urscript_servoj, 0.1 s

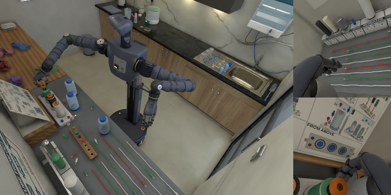R joints 71 76 -79 104 49 -69 71, 538 -466 1069, 0 0 -100, 82 -58 0, 32, tips 13 21 124, 23 67 126, 6 68 126, -10 43 56, -22 42 51. L joints 107 107 -85 137 74 -83 49, 359 428 1211, 0 0 -100, -94 -34 0, 96, tips 15 12 123, 21 -106 124, 4 -106 125, -13 -107 122, -28 -104 102. Torso joints 828. Base. Camera 915 701 2079, -60 -31 -74, -56 82 11
servoj([1.2403, 1.3348, -1.3808, 1.8136, 0.8562, -1.2017, 1.2418]) # right
rq_move(171) # right
set_thumb([0.013, 0.021, 0.124]) # right
set_index([0.023, 0.067, 0.126]) # right
set_middle([0.006, 0.068, 0.126]) # right
set_ring([-0.010, 0.043, 0.056]) # right
set_little([-0.022, 0.042, 0.051]) # right
servoj([1.8597, 1.8668, -1.4822, 2.3913, 1.2935, -1.4560, 0.8521]) # left
rq_move(0) # left
set_thumb([0.015, 0.012, 0.123]) # left
set_index([0.021, -0.106, 0.124]) # left
set_middle([0.004, -0.106, 0.125]) # left
set_ring([-0.013, -0.107, 0.122]) # left
set_little([-0.028, -0.104, 0.102]) # left
set_torso([0.828])
set_base([0.000, 0.000, 0.0000])

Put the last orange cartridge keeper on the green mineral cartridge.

servoj([1.2278, 1.3447, -1.3835, 1.8000, 0.8523, -1.1761, 1.2354]) # right
rq_move(211) # right
set_thumb([0.016, 0.034, 0.122]) # right
set_index([0.023, 0.062, 0.124]) # right
set_middle([0.006, 0.061, 0.123]) # right
set_ring([-0.011, 0.042, 0.056]) # right
servoj([1.8596, 1.8678, -1.4824, 2.3909, 1.2934, -1.4553, 0.8509]) # left
set_base([0.000, 0.000, -0.0004])
